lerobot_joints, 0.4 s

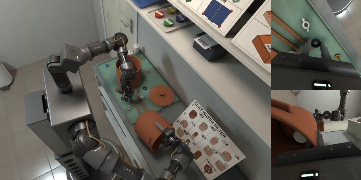R joints 60 50 -75 87 -47 58 122, 477 -185 210, -27 95 -15, -4 15 99, 8. L joints 85 21 -117 117 -66 -17 -135, 400 161 49, 0 0 -100, -67 74 0, 32. Torso joints 852. Base. Camera 152 -627 1317, 22 54 -81, 93 -36 1
{"right_j1.pos": 60.1, "right_j2.pos": 50.0, "right_j3.pos": -74.8, "right_j4.pos": 86.8, "right_j5.pos": -47.2, "right_j6.pos": 58.1, "right_j7.pos": 122.1, "right_grip.pos": 8, "left_j1.pos": 84.8, "left_j2.pos": 21.5, "left_j3.pos": -116.6, "left_j4.pos": 116.8, "left_j5.pos": -66.1, "left_j6.pos": -17.0, "left_j7.pos": -135.0, "left_grip.pos": 29, "t1.pos": 852.2, "forward.pos": 0.0, "left.pos": 0.0, "turn_left.pos": 0.0}

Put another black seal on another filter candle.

{"right_j1.pos": 65.8, "right_j2.pos": 47.3, "right_j3.pos": -72.8, "right_j4.pos": 102.0, "right_j5.pos": -51.6, "right_j6.pos": 35.2, "right_j7.pos": 135.1, "right_grip.pos": 0, "left_j1.pos": 99.4, "left_j2.pos": 25.7, "left_j3.pos": -111.8, "left_j4.pos": 123.2, "left_j5.pos": -70.5, "left_j6.pos": -1.9, "left_j7.pos": -128.8, "left_grip.pos": 27, "t1.pos": 852.2, "forward.pos": -0.1, "left.pos": 0.0, "turn_left.pos": 0.0}
